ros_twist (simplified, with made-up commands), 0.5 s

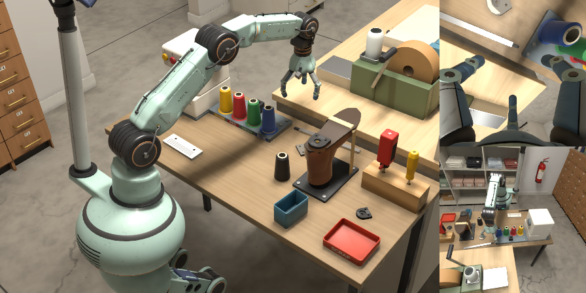R 614 -116 964, -1 0 -100, 4 100 0, 106, tips 0 -61 147, 54 30 147, -52 30 147. Base. Camera -687 -1047 2025, 53 56 -63, 68 -73 -7

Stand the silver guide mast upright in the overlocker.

twist: {linear: {x: -0.026, y: -0.021, z: -0.022}, angular: {x: 0.00, y: 0.00, z: -0.61}}
gripper: {position: 0.071}
thumb: {thumb_x: 0.000, thumb_y: 0.014, thumb_z: 0.000}
index: {index_x: -0.027, index_y: -0.015, index_z: -0.008}
middle: {middle_x: 0.028, middle_y: -0.016, middle_z: -0.014}
cmd_vel: {linear: {x: 0.000, y: 0.000}, angular: {z: 0.000}}
